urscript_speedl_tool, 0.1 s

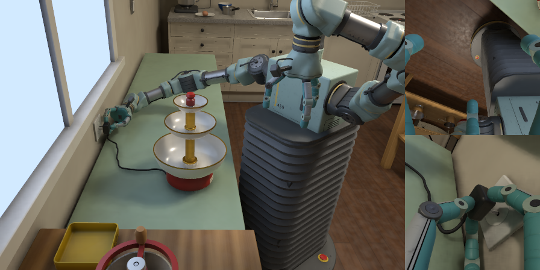R -351 649 1178, -21 0 -98, -98 -4 21, 26, tips 0 -5 145, 26 14 146, -25 13 146. L 239 351 753, 0 100 0, -91 0 42, 124, tips 0 70 146, 61 -35 147, -61 -35 146. Base. Camera 733, 1 50 87, 100 -3 0

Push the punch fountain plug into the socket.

speedl(in_tool([0.001, 0.018, 0.013, 0.00, 0.00, 0.00]), a=5) # right
rq_move(235) # right
set_thumb([0.000, 0.000, 0.000]) # right
set_index([0.000, 0.000, 0.000]) # right
set_middle([0.000, 0.000, 0.000]) # right
speedl(in_tool([-0.003, -0.002, -0.001, 0.00, 0.00, 0.00]), a=5) # left
rq_move(32) # left
set_thumb([0.000, 0.000, 0.000]) # left
set_index([0.000, 0.000, 0.000]) # left
set_middle([0.000, 0.000, 0.000]) # left
set_base([0.000, 0.000, 0.00])
